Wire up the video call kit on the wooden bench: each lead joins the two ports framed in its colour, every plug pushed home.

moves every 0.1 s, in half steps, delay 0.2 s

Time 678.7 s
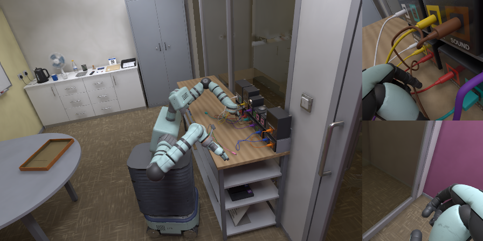C530 R533693481548585519537500407013t514521590i514557591m505537562e443687459 L586739655543590504511499401054t513505605i512414605m506464562e526665677

L500498502t500493501i500503501
L502498502502498498500t500490499i500508501
L504498501501498496500t500488494i500511496
L504498501t500487488i500512490
L504498499500498498500t500489488i500511487
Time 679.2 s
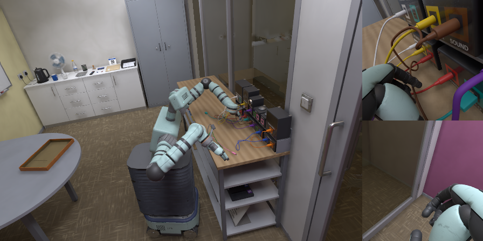C530 R533693481548585519537500407013t514521590i514557591m505537562e443687459 L587739655544590505512500401049t513502604i513418605m506464562e526665676

L504500499501498496500t501489492i501509491
L504500501501498496500t501490496i501510495
L504500501t501491499i501509499
L504500501500498498500t501492500i501506500
L504500501501498496500t500493498i501507497m500500499
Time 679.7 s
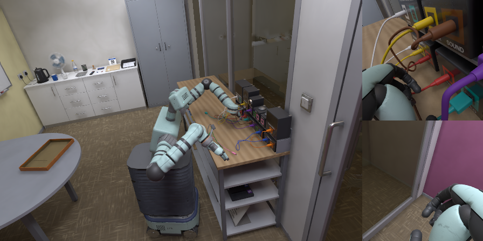C530 R533693481548585519537500407013t514521590i514557591m505537562e443687459 L589739654547588507514500401022t514484591i514436592m506464562e527666675

L504502499501498496500t499504500i500502500m500500501
L504502499499498496500t500502500i500503501
L504502501499498496500t500500501
L502504502502498498500i500502500
L502504502502498498500t500496499i501505498m500500499
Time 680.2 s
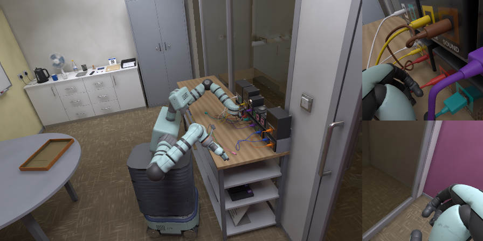C530 R533693481548585519537500407013t514521590i514557591m505537562e443687459 L590740654549587508515500401016t514481590i514442591m506464562e528667674

L504504501499498496500t502485494i503516492m500500498
L504504501499498496500t501499500i500499501m499500500
L504506501502498498500t500502501i499494502m500500501
L504506499502498498500m500500501
L504506499499498496500
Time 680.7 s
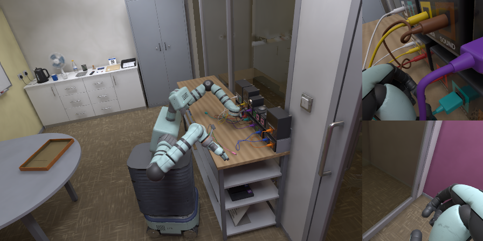C530 R533693481548585519537500407013t514521590i514557591m505537562e443687459 L592742654551585509518500402003t515473589i515450590m505464562e530668673

L504508501499498496500
L504508501502498498500
L504508501502498498500
L502508502499498496500
L502510502499498496500
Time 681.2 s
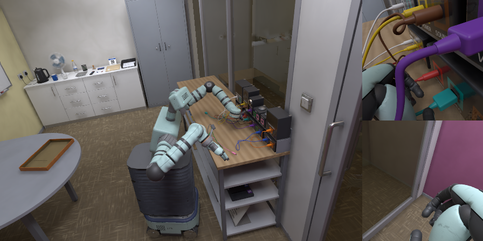C530 R533693481548585519537500407013t514521590i514557591m505537562e443687459 L594745654553584511520501402010t514477590i514444591m505464562e531670671

L504510501502498498500
hold
L498500500500500498500
hold
hold
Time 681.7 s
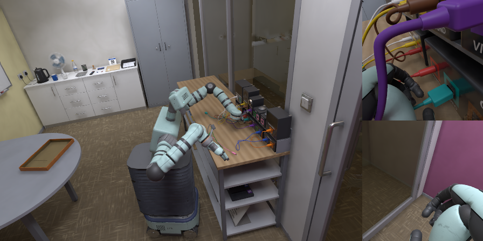C530 R533693481548585519537500407013t514521590i514557591m505537562e443687459 L595747654555583513521501402010t514477590i514444591m505464562e533673669

Lt500497500i500502500
L498496502t500495500i500505500
L500496502
Li500505500
Li500505500
Lt500499500
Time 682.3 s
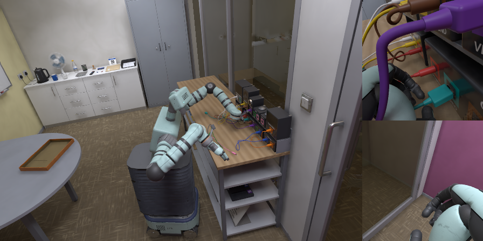C530 R533693481548585519537500407013t514521590i514557591m505537562e443687459 L595747654555582512521500402005t514473590i515448591m505464562e533673669

Lt500499500i500502500
Lt500497500
Lt501496497i501506497m500500499
Lt502489494i503512493m500500497
Lt502487492i503514492
Lt501490495i502510495m500500497
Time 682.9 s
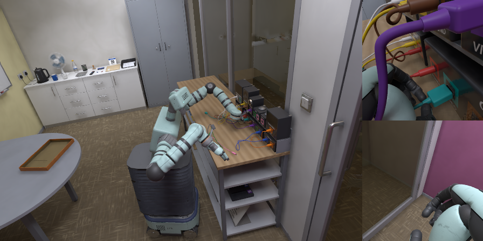C530 R533693481548585519537500407013t514521590i514557591m505537562e443687459 L595747654555582512521500402000t515470590i516453591m505464562e533673669

Lt501491496i502509496m500500497
Lt501492497i502507497
L500498502t500494497i501506497m500500497
Lt500495498i500505498
L504496501500500500500t500497499i498504498m500500497
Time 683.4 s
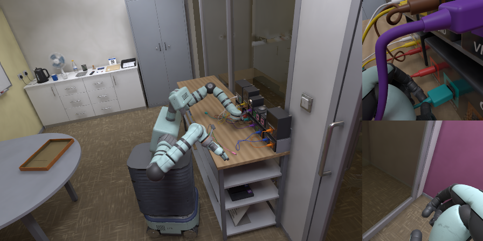C530 R533693481548585519537500407013t514521590i514557591m505537562e443687459 L595747654555582512521500402000t515469590i517455591m506464558e533673669

L503498504t500498499i500503498
L503496506i500503499m500499500
L505496507t500498499i500502499
L509498504t501498500m500500503
L511500504
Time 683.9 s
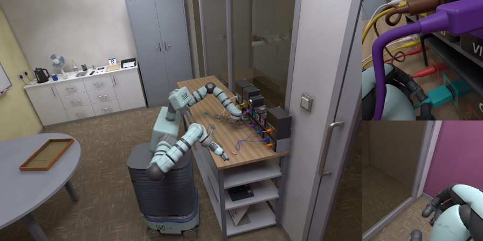C530 R533693480548585520537500407013t514521590i514557591m505537562e443687459 L596747654555583513521501402000t514470590i516455591m506463554e533673669

L513500504t501499500i500502500m500500503
L515500503
L515498503
L514498501t501498500
Lt501497499i501504499
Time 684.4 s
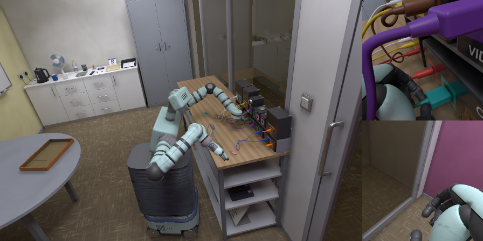C530 R532693481549585520537500407013t514521590i514557591m505537562e444687459 L596747654555583513522501402000t514470590i516454591m506463558e533674669

Lm500500498
Lt501497499
R503502504500498500500
R509520515498484502500t500501500i500499500 L511498502t501501500i500500501m500500501
R517542527494468503500 L507498503t500508501i498491501m500501503
R522564539494454503500 L502496502t500513502i498486501m500500504
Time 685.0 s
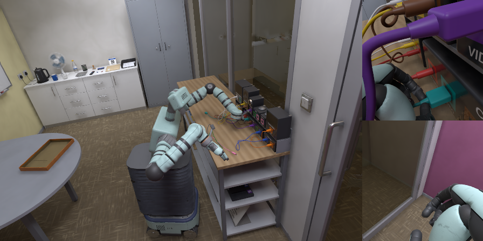C530 R532694481548585520538500408013t514521590i514557591m505537562e444687459 L596747654555583513522501402000t514469590i516454591m506463557e533674669

R525576544496446503500 L496496503t500513501i498485501m500500505
R523580548498446500500 L491494504t500510501i498488501
R522582551502448500500 L486490503t500503499i499495500m499500503
R522582553508450499500 L486484501i500499500m499500502
R524582550510452498500 L486478499i500502500
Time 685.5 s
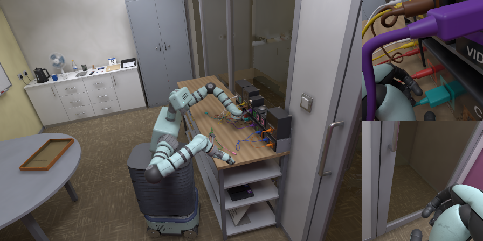C530 R539712491535588534572498431012t514522590i514557591m505537562e441690459 L596747654555582513521501402019t514482591i514439592m506464562e533673669

R525584548509456496500 L481470497m500500499
R525582546511462496500 L475462499
R517564537509470496500 L465452496
R511542526507480497500 L452446493
R505520515504490497500 L437440492
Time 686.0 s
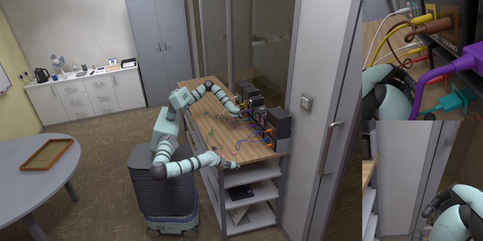C530 R545736505518584552595500468012t514522590i514557591m505537562e449686459 L592740654555582512521501402019t514483590i514439592m505464563e530668671

L429436493500502502500
R496496501500500500500 L431430511500514502500
L435426531498526502500e430480584
R498496502 L443428552499538504500e416514618
L453430566501546504500e405546630
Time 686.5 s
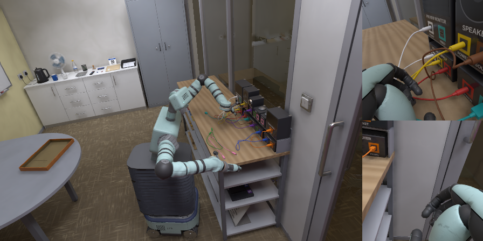C530 R547742509514581556597500477012t514522590i514557591m505537562e454684459 L577726652555583511518501402019t514483590i514439592m505464562e518655679

L458432571501550504500e396576628
L460432571501552504500e395602613
L460432571502552502500
L460434571502550502500
L468446557502540502500e431566531
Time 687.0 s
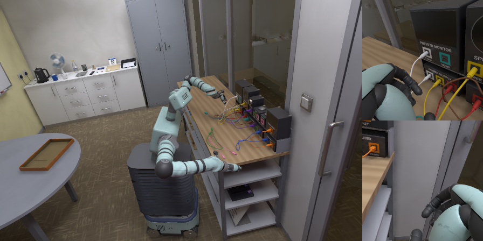C530 R547742509514581556597500477012t514522590i514557591m505537562e454684459 L562705668551584485473499404019t514483590i514439592m505464562e490670712

L479462539502528502500e456532514
L489478518502514502500e479512506
L495492505500504500500
hold
hold
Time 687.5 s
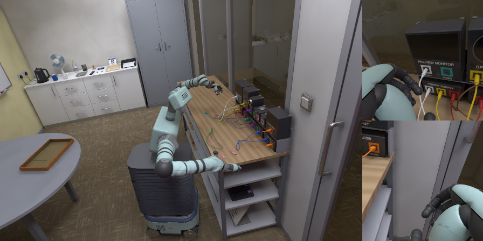C530 R547742509514582556597500477012t514522590i514557591m505537562e455683459 L555693680543586470443500418019t514483590i514439592m505464562e474687721

hold
hold
hold
R496496501
L498496500
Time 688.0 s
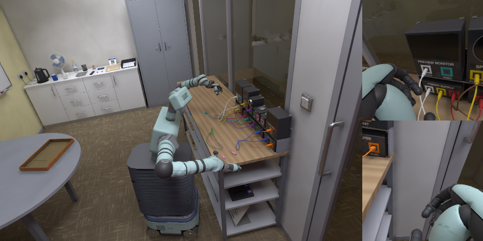C530 R547742509514582556597500477012t514522590i514557591m505537562e455684459 L555693680543585470443500418019t514483590i514439592m505464562e473687721

hold
hold
hold
B500502501
B498507505
B497515511
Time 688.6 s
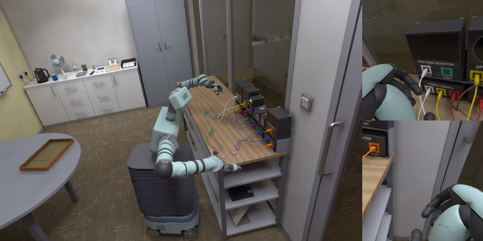C530 R547742509514582556597500477012t514522590i514557591m505537562e454684459 L555693680543585470443500418019t514483590i514439592m505464562e473687721

R497494507 B495524517
B493532523
B491539528
B490546532
B488551536
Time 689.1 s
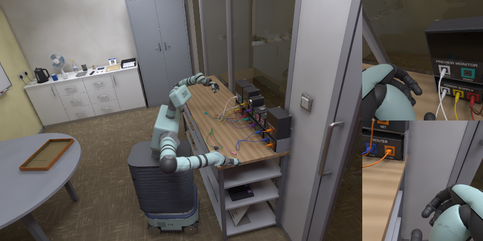C530 R550742525511581557598500482012t514522590i514557591m505537562e460684471 L549693696544586473447500415019t514483590i514439592m505464562e465687734

B487556540
B486560543
B485563545
B484566547
B483567548
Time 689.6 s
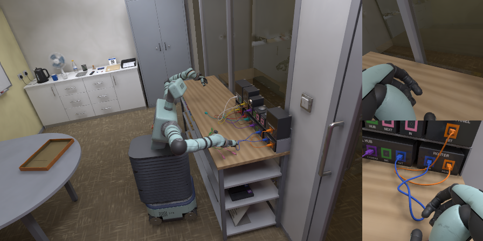C530 R554742573502581558600500496012t514522590i514557591m505537562e473684507 L528693743548585479460500408019t514483590i514439592m505464562e440687768

B483567548
B484566547
B485564545
B485560543
B486557541
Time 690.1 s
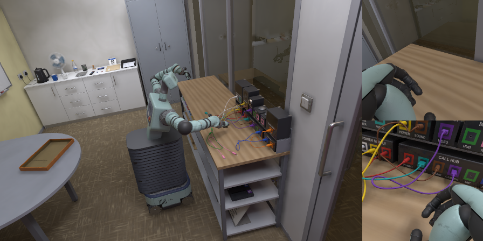C530 R548742635492582557599500514012t514522590i514557591m505537562e481684554 L492693797551585488478500403019t514483590i514439592m505464562e401687805

B488553538
B489547534
B491541529
B493534524
B494526519
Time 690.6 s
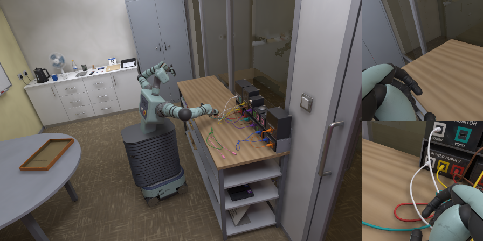C530 R537741681484582555596500528012t514522590i514557591m505537562e481684594 L458693833552585495492499400019t514483590i514439592m505464562e364687829

B496519514
B498511508
hold
hold
hold
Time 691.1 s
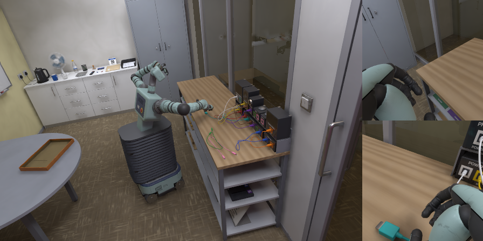C530 R527741705480582554593500536012t514522590i514557591m505537562e480684611 L437693851552585499499499400019t514483590i514439592m505464562e347687838

hold
hold
hold
hold
hold
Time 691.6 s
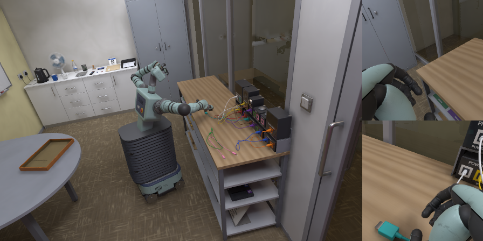C530 R528742705479582554593500536012t514522590i514557591m505537562e480684611 L438693850552585500499500400019t514483590i514439592m505464562e347687838

R496510509498502498500
R490524520493502497500t500505498i501495498m500500499
R487534527493502497500t500501500i500498500m499500500
R488538525494504499500t500505499i501495499m500500499e539496533
R491532516t501511496i502490495m500500497
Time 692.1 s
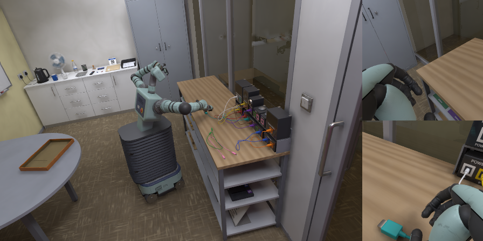C530 R527745707481583552594500535010t514523590i515555591m505537562e482683614 L438693850552585500499500400019t514483590i514439592m505464562e347687838

R495524507t500499501i500501501m500500501
R496514503
R498506500m500500502
hold
hold
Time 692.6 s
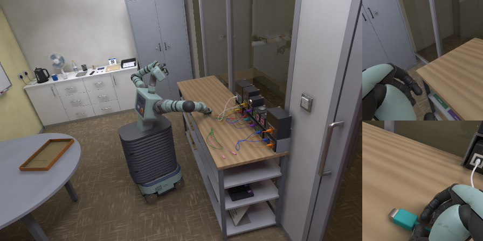C530 R526753711482584550594500533005t515527589i515552591m505536562e489683619 L438693850552585499499500400019t514483590i514439592m505464562e347687838

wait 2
R498498498t500505500i500495500
R498500498
Ri500495500
Ri501495500
Ri501495500
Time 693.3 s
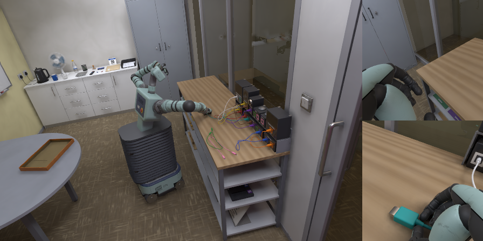C530 R525754711482585550594500533003t514528590i515550592m505536562e489683619 L438693850552585499499500400019t514483590i514439592m505464562e347687838

Rt500502500i501495500
Rt500503500i500495499
Rt500503498i500496497
Rt502513493i503487491m500500498
Rt503520487i505481485m500500497
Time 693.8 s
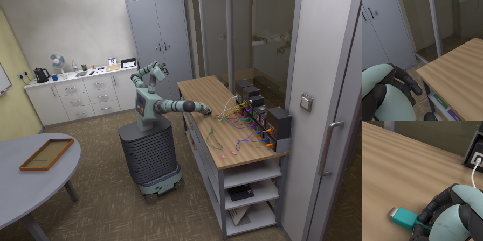C530 R525754711482585550594500533000t515529591i516545592m505536562e489683619 L438693850552585499499500400019t514483590i514439592m505464562e347687838

Rt502516490i503485489
Rt501512494i502489493m500500497
Rt501511495i502490494
Rm500500497
Ri502489493
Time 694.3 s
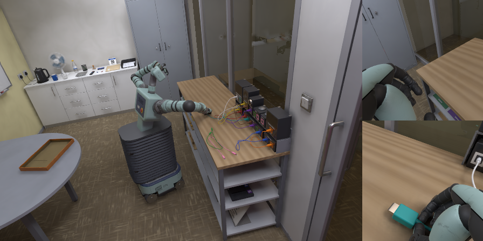C530 R525754711482585550594500533000t515531590i516544591m505537558e489683619 L438693850552585499499500400019t514483590i514439592m505464562e347687838

R498494498
R498488498t502511494m500500498
R500480498
R501470494
R502460491500500498500m500501498
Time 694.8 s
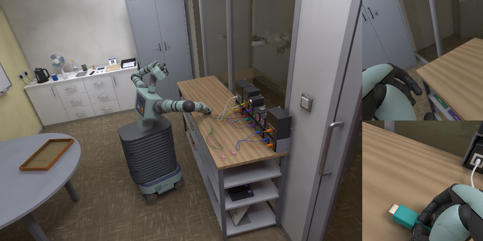C530 R525753711482585550594500533000t514531590i516544591m505537555e489683619 L438693850552585499499500400019t514483590i514439592m505464562e347687838

R502456489
R502458489
R500474492
hold
hold
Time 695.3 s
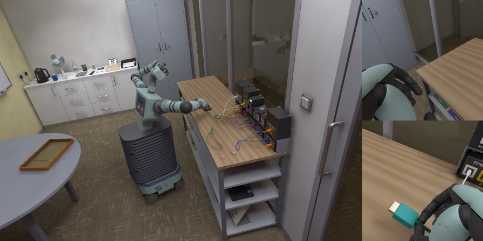C530 R526743709483585550594500533000t515531590i516543591m505538553e484682615 L438693850552585499499500400019t514483590i514439592m505464562e347687838

hold
hold
hold
R501486494498510502500
R504476489496520503500
R506468487494528503500
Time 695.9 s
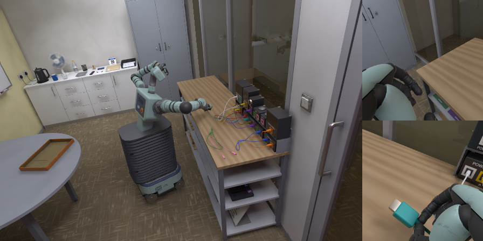C530 R526743709483585550594500533000t515531590i516543591m505538553e483682614 L438693850552585499499500400019t514483590i514439592m505464562e347687838

R509464484494532503500
R509462484494534503500
R507462484494534503500
R509464482495534505500t502514492i503487491
R509462484495534505500t502513493i503488492
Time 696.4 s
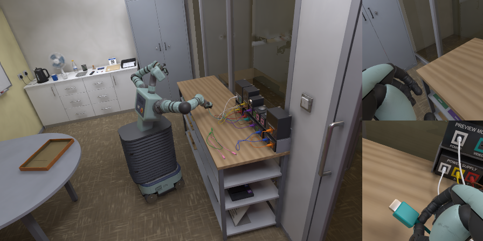C530 R529735705493587550600504507000t515531590i516543591m505538553e481682613 L438693850552585499499500400019t514483590i514439592m505464562e347687838

R509464484493534505500t502515491i503486490
R511466484495534507500t503517489i504485488
R515468485497534507500t503519487i504483486
R519472484497534505500t503521485i504481484
R526476485499534504500t503518489i504484488m500500499
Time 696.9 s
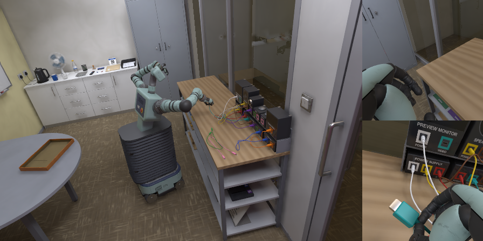C530 R532726700504589546596509474000t515531590i516543591m505538553e483679615 L438693850552585499499500400019t514483590i514439592m505464562e347687838

R528480487499534504500t502514492i503487491m500501498
R530482486499534504500t501512494i502489493m500501499
R532484486501536504500
R532484486501536504500m500500501
R530484486500534502500e518480531
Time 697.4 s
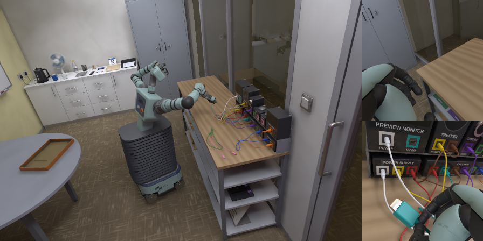C530 R540720696514590542582514444000t515531591i516543592m505538552e488675621 L438693850552585500499500400019t514483590i514439592m505464562e347687838

R530484486500534502500
R532482486501536504500
R532484486501534504500
R534484487502534502500t502515491i503487490
R545490489502534502500t502517489i503485488
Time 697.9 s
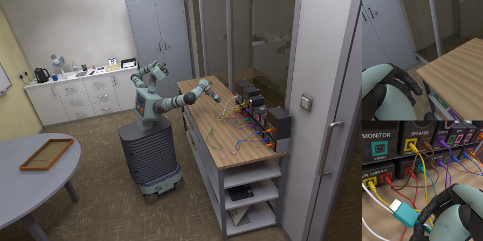C530 R550716692523590536558517420000t515531591i516543592m505538553e492671629 L438693850552585499500500400019t514483590i514439592m505464562e347687838

R553498490503532504500t503519488i504483487
R562510494505526503500t503521486i504481484
R567518500504520501500t504522484i505480482
R565520502504516501500t504523483i505479481
R564520502504512501500
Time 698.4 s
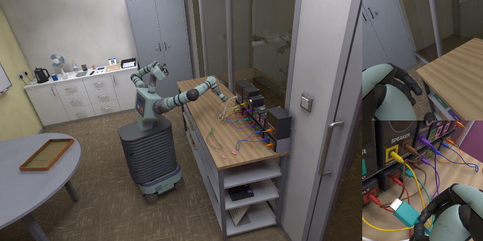C530 R562715690530590531533521408000t515531591i516543592m505538553e498670639 L438693850552585500499500400019t514483590i514439592m505464562e347687838

R553518502502508500500
R542512504
R529506505
R517504503
R506500499t504522484i505480482
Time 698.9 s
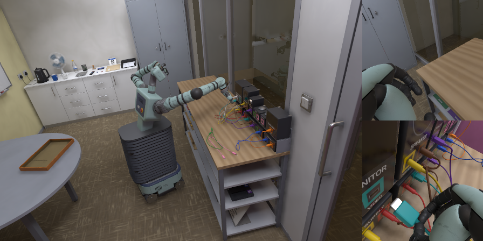C530 R580722691531590530520524405000t515532591i516543592m505538553e505674651 L438693851552585500499500400019t514483590i514439592m505464562e347687838

Rt503518488i504483486m500500499
R498496498t502514491i503486490
Rt502512493i503488492
hold
R502498500
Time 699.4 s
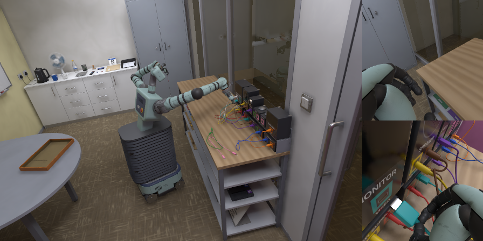C530 R583722691532590530521524405000t515531591i516543592m505538552e506675653 L438693850552585499499500400019t514483590i514439592m505464562e347687838

R506498499498498498500
R506498499498496498500
R506498499498496500500
R506498499498496500500
R506498499498496498500
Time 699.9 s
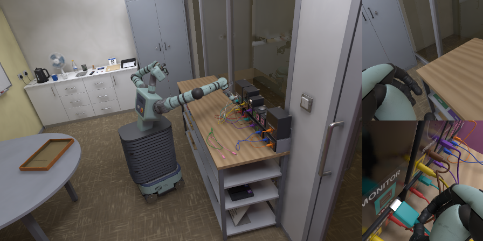C530 R584723692532590529522523405000t515531591i516543592m505538552e506675654 L438693851552585499499500400019t514483590i514439592m505464562e347687838

R504498499
hold
hold
hold
hold
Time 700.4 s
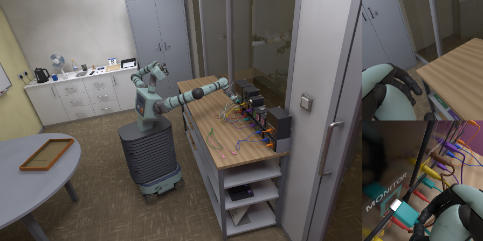C530 R586723692531591529525522406000t515531591i516543592m505538552e507676655 L438693850552585499499500400019t514483590i514439592m505464562e347687838

hold
hold
hold
hold
hold
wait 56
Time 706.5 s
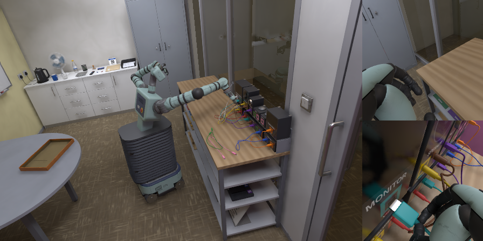C530 R586723692531590529525522406000t514531591i516543592m505538552e507676655 L438693850552585499499500400019t514483590i514439592m505464562e347687838

hold
hold
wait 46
R498496498500502500500
R498494498
R498494498500504500500
